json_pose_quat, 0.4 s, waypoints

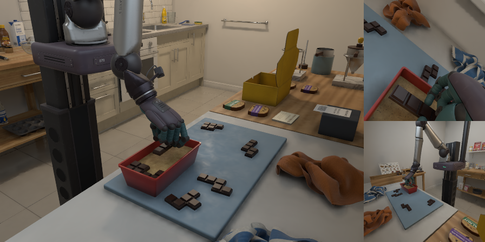R 465 -100 78, -1 2 -100, 100 6 -1, 9, tips 18 30 106, 18 64 107, 6 45 63, -10 43 56, -22 42 51. Base. Camera 869 -644 450, -51 76 -40, 83 56 1
{"arm": {"position": [0.465, -0.100, 0.078], "rotation": [0.010, -0.686, -0.728, -0.005], "gripper": 0.009, "thumb": [0.018, 0.030, 0.106], "index": [0.018, 0.064, 0.107], "middle": [0.006, 0.045, 0.063], "ring": [-0.010, 0.043, 0.056], "little": [-0.022, 0.042, 0.051]}, "base": [0.000, 0.000, 0.000]}

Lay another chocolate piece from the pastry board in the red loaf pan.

{"arm": {"position": [0.467, -0.100, 0.054], "rotation": [0.010, -0.683, -0.730, -0.009], "gripper": 0.000, "thumb": [0.018, 0.035, 0.104], "index": [0.019, 0.057, 0.105], "ring": [-0.011, 0.044, 0.055], "little": [-0.021, 0.041, 0.051]}}
